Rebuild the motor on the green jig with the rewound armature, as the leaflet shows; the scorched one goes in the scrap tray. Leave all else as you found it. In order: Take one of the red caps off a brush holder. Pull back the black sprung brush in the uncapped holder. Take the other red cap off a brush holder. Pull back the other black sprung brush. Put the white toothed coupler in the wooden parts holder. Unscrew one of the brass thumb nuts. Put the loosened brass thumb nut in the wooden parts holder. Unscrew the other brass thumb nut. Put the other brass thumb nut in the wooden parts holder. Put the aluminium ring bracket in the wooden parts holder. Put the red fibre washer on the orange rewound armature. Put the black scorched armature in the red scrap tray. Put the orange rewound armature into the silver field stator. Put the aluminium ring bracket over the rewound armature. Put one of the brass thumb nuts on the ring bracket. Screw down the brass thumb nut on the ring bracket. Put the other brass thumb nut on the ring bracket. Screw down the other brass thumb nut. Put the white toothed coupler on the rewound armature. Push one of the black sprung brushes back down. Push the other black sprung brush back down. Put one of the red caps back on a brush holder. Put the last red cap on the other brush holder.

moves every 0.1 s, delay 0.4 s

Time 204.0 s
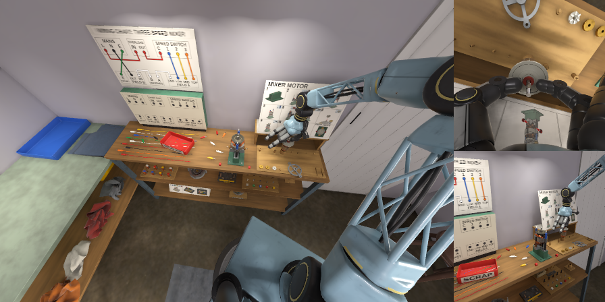C554 R590670393500600500402500481021t500477657i530624658m500521660r470623658e602530300

R463469494500506501500
R452476492500506501500
R450479492499506501500
R449484493499506501500
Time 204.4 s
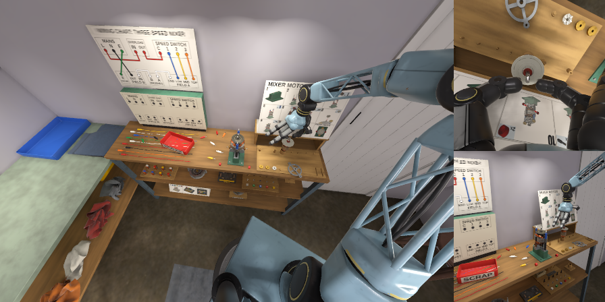C554 R589659393500600500402500481021t500477658i530623659m500521660r470624657e600526295

R447488495500507501500
R446492496500506501500
R446494496500506501500
R446496497500506501500
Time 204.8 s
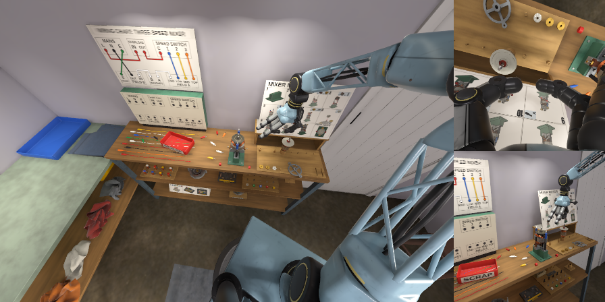C554 R572648390499600500401499489021t500477658i530623659m500521660r470624657e590519290

R446496497500505501500
R446496497500505501500
R447498497500505501500
R452506497500504501500
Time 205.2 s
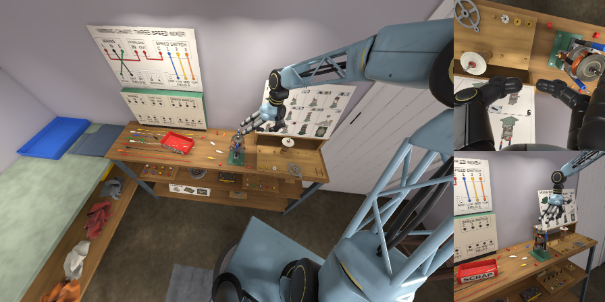C554 R549644388498600500400498499021t500477658i530623659m500521660r470624657e581517290

R460514497500503501500
R476521498500502501500
R491523499
R499520499
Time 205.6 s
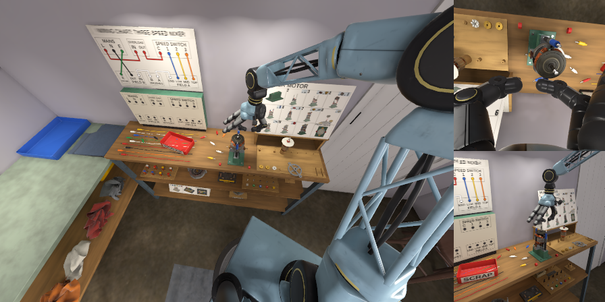C554 R526642387497600500400497507021t500477658i530623659m500521660r470624657e572517293

R501516499
R500509498
R500504498
hold
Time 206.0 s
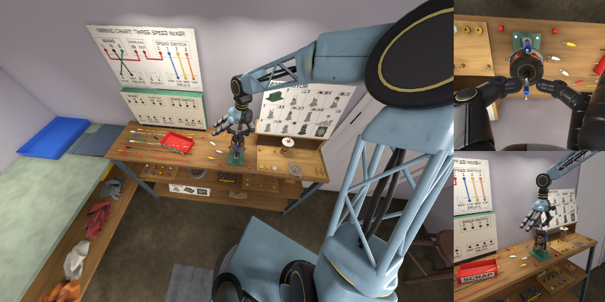C554 R515649386496600500401496511021t500477658i530623659m500521660r470624657e567521299

hold
hold
hold
hold
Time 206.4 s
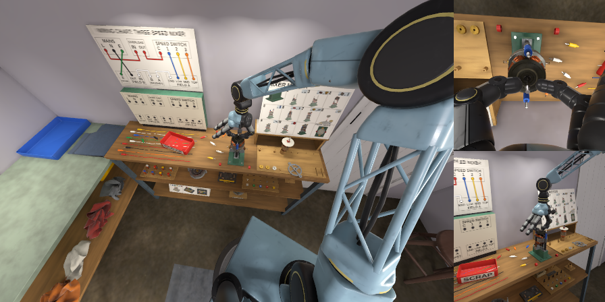C554 R515654386496600500401496510021t500477658i530623659m500521660r470624657e567522301

R500501499
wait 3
Rt500503500i500502498m500497500
Rt500505500m500495500
Rm500495500
Rt500504500m500495500
Rt500503500m500495500
Rt500503500m500495500
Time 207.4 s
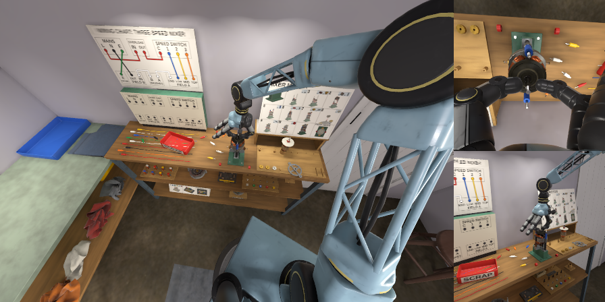C554 R515654386496600500401496510018t500478658i530623659m500519660r470624657e567522301

Rt500504500m500495500
Rt500499500m500495500
Rt500502498i500501499m500495497r500498501
Rt500506496i500498502m500489493r500495505
